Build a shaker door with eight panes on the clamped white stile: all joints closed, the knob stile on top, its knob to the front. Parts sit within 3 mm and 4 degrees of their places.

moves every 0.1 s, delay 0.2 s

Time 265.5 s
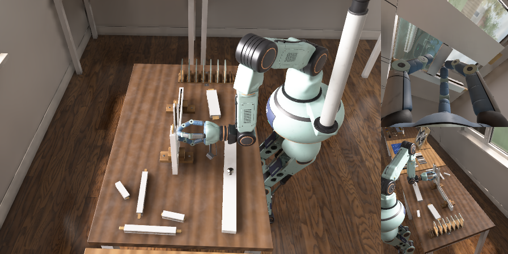C546 R496728465400500502500400499021t500465647i508505646m491505647e556642470

R511500499
hold
hold
R500500501500501500500t500501500i503502501m498502500
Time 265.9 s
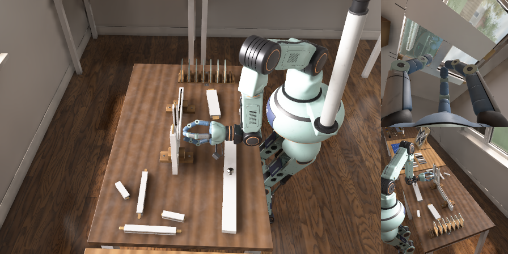C546 R500728465400500502500400499021t500464647i508505646m491504647e558642468

R501501507501501497500t500512500i508505501m493505500
R503502515503502493500m493505500
R506504528505504488500t500512500i506503500
R509506539507506483500t500500499i500500498m500500498
R509507550507508478500t500501498i494496496m506496496
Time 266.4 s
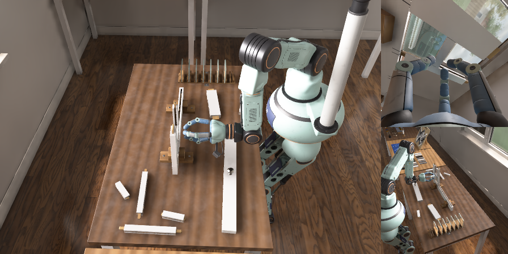C546 R502729472401510506490401495023t500476647i515509647m485509647e558637472

R507507558505510476500t500502500i499500500m501500500
R504507562501512476500t500508499i496498499m504498499
R502506563498514477500t500513496i490494494m510494494
R501504564495514478500t500515493i484490489m516490489
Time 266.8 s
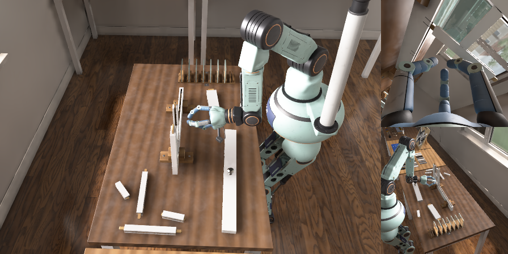C546 R505733493409537518461408491018t500478646i512507645m488507645e559622489

R502503563494513480500t500498502i507504503m493504503
R504501564493512482500
R505499563493510484500
R506498564493509486500
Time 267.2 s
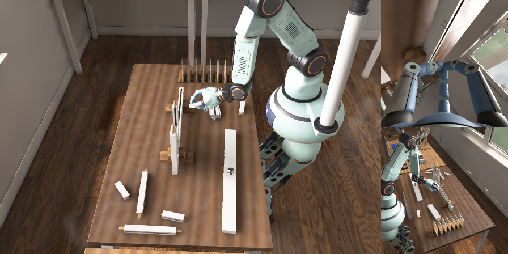C546 R506736521430564530434425507006t500486644i509504643m491504643e564609512

R508498564493507487500
R510497562493505488500t500499500
R510495563493505489500
R512495564494503489500
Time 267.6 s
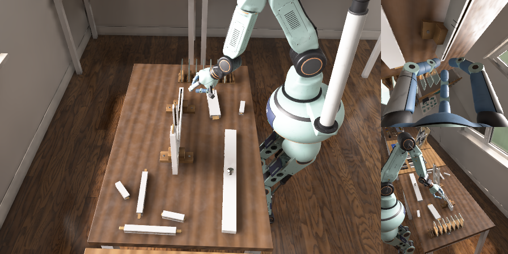C546 R509735549448580530422442522021t500481647i516509646m484509646e571603530

R513496562494501490500
R514496561494500491500
R516497561494499491500
R518499561495498491500
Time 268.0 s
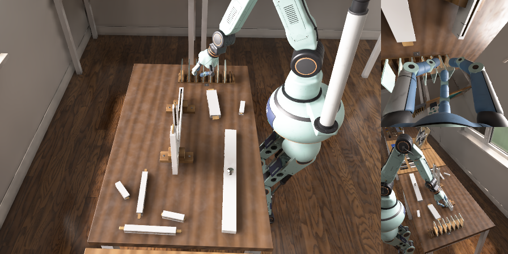C546 R514733576463590523415457530022t500481646i516509647m484509646e576602543

R518500561495497491500
R518499561495496491500
R518499560495495492500
R518500558496494492500
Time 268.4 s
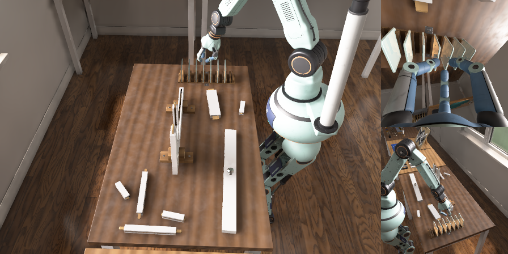C546 R521732602474596513409471529022t500481646i516509647m484509646e576606558

R518500558496494492500
R518501558496494493500
R519501557497494494500
R519501557498493494500
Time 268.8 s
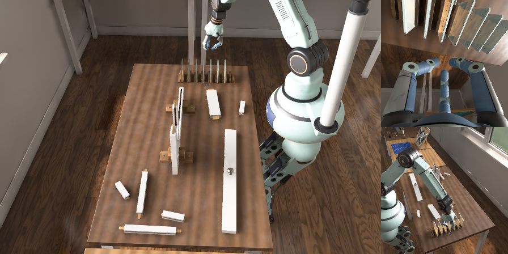C546 R530732631486599503403486521022t500481646i516509647m484509646e576615574

R519501556498493494500
R520502555499494495500
R520502554500494496500
R519501551501494497500
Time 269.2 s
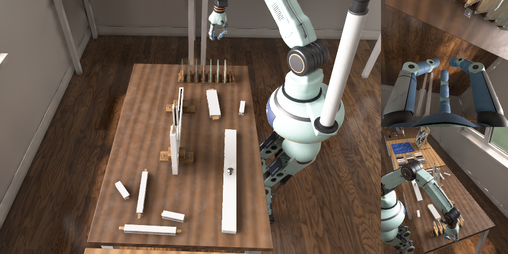C546 R538732653494600498401494512022t500481646i516509647m484509646e577629590

R516500545502495497500
R512500533503496498500
R509501523502497499500
R506500514502498499500
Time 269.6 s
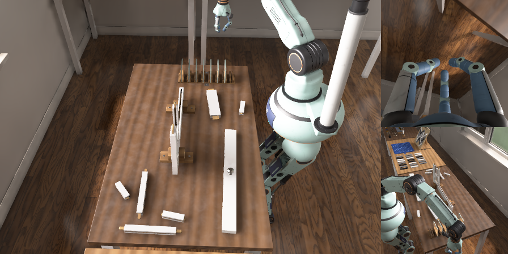C546 R545733674499600499400499504022t500481646i516509647m484509646e580643601

R504500509
hold
R500500501
R500500500
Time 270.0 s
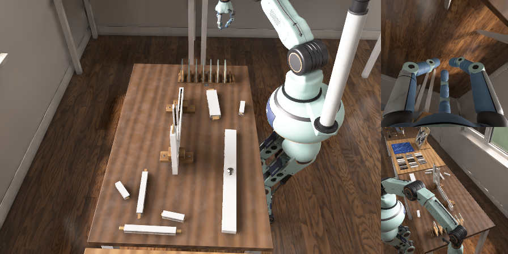C546 R548733679500600500400500502022t500481646i516509647m484509646e580646603

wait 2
B500502500
B500506500
B500510500
B500514500
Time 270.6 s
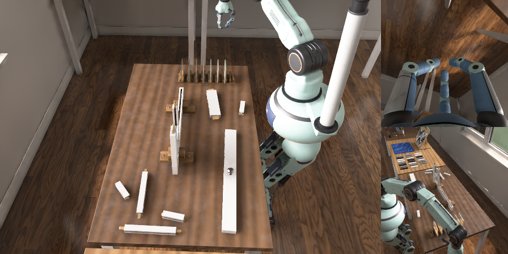C546 R548733679500600501400500502022t500481646i516509647m484509646e580646602

B500518500
B500522500
B500525499
B500528499
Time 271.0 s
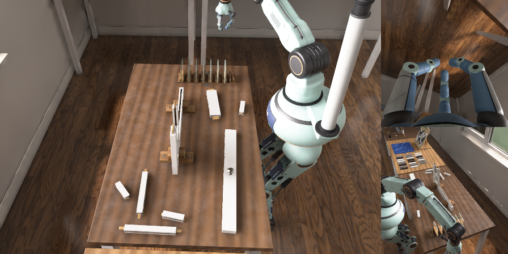C546 R547733671500600501400500502022t500481646i516509647m484509646e580646594

B500531500
B500533500
B500534500
B500536499
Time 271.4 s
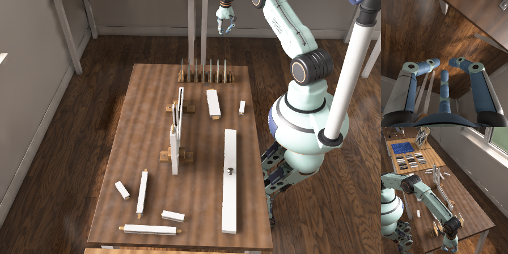C546 R547733659500600501400500502022t500481646i516509647m484509646e580646581

B500538499
B500538500
B500538500
B501537500
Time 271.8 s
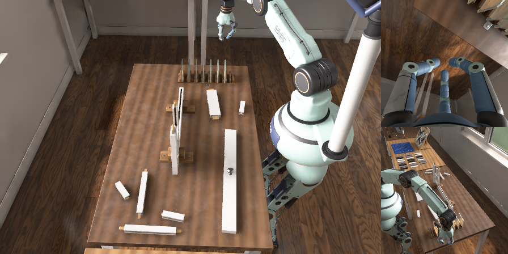C546 R548733644500600501400500502022t500481646i516509647m484509646e580646565

B501537499
B500536499
B500534500
B500531500
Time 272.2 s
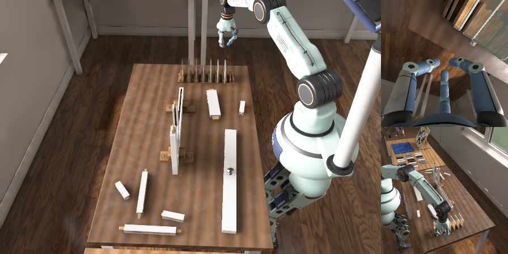C546 R547733627500600501400500502022t500481646i516509647m484509646e580646549

B500528500
B500526500
B500523500
B500520499
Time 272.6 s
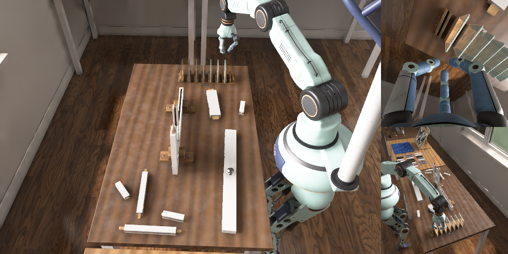C546 R547733614500600501400500502022t500481646i516509647m484509646e579646536

B500515499
B500511500
B500507500
hold
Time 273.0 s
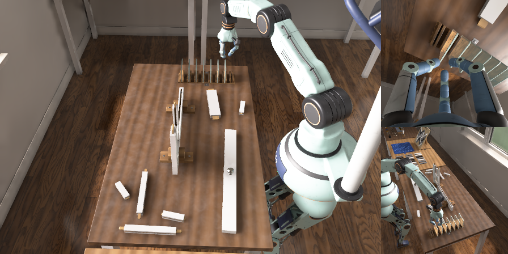C546 R547733606500600501400500502022t500481646i516509647m484509646e579646529

hold
hold
R500509503
R500517504499499500500
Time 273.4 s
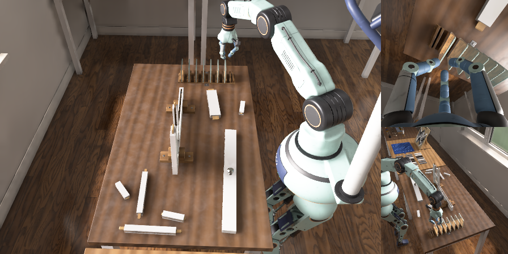C546 R547733605500600501400500502022t500481646i516509647m484509646e579646528

R500519503
R500515502
R500508500
hold
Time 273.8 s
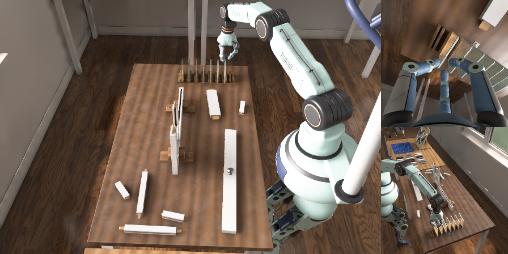C546 R547739606500600500400500501022t500481646i516509647m484509646e579652530

R500500500
hold
hold
hold
hold
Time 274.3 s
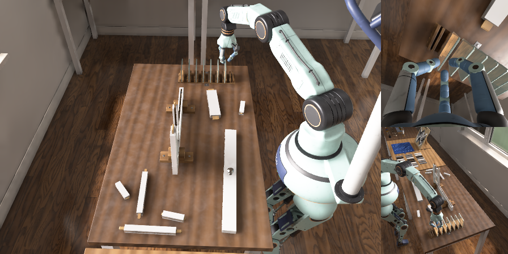C546 R547740606500600500400500501022t500481646i516509647m484509646e579652530

hold
R499505499
R499510498500501500500
R499512498
R500512499
R500510500
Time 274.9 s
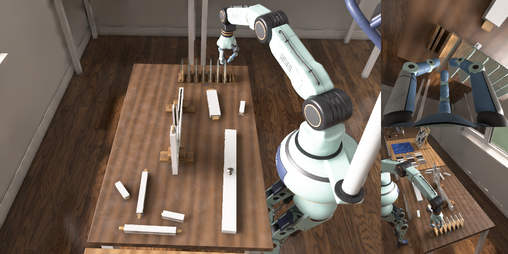C546 R547743606500600500400500502022t500481646i516509647m484509646e578653531

R500507500
hold
hold
hold
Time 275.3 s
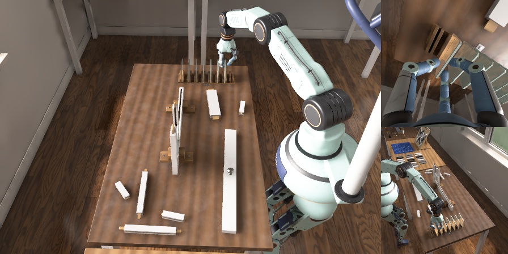C546 R547747605500600500400500502022t500481646i516509647m484509646e578655531

Rt500505500i496497500m504498500
hold
Rt500505500i496497500m504498500
Rt500505500i495498500m504497500
Rt500505500i495498500m504497500
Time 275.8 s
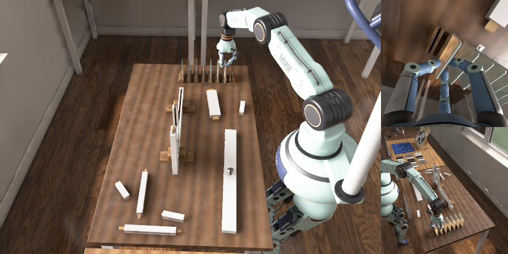C546 R547747605500600500400500502014t500485646i513507647m487508647e578655531

Rt500505500i495497500m504497500
Rt500499500i500499500m505497500
Rm505497499
Ri501500499m506496499
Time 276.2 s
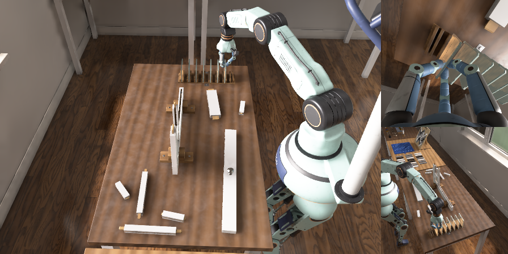C546 R547747605500600500400500502007t500488647i510506648m490506647e578654531

Rt500508497i492495496m506496496
Rt500518491i481489488m515490489
Rt500525486i473484480m523485480
Rt500525485i474484479m525483478
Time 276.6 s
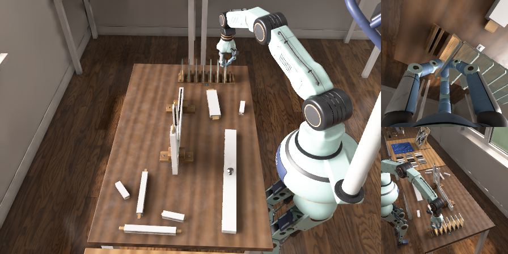C546 R547747605500600500400500502002t500488647i507505646m494505646e578655531

Ri476484479
Ri476483480
Rt500523486
Rm524483479
R500494500
R500484500
R500475499500501499500
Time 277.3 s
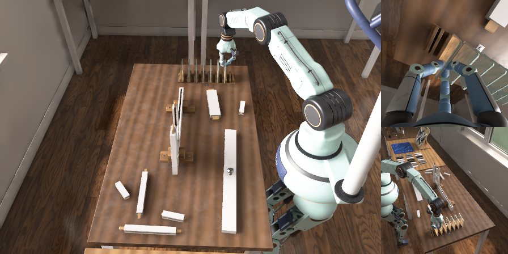C546 R547747605500600500400500502000t500490646i505505645m495505646e578654531

R499470497500501497500t500523485i477482479m523482478
R497468488501502493500i475484478m525484477
R494465474502504487500
R488466461501505484500
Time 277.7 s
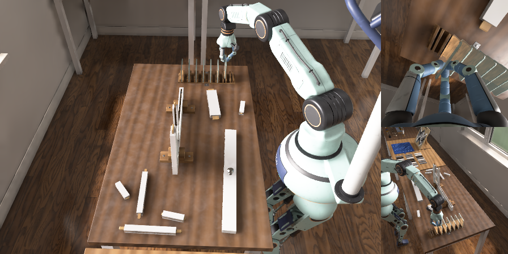C546 R547736604503600500400503504000t500490646i505504645m495504646e577647527

R483470452500506484500
R479477447499505487500
R475483446499503491500m525484478
R472488447498501494500
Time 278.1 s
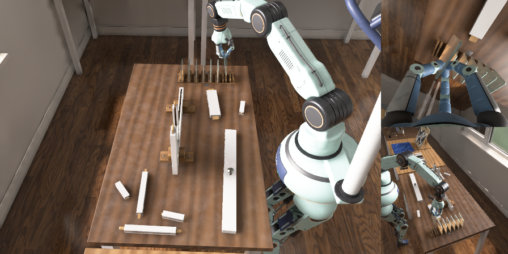C546 R542722587524597501404524511000t500490646i505505645m495505646e569634514

R469492447
R468496447498499499500
R467497447497498501500
R467499448497497502500
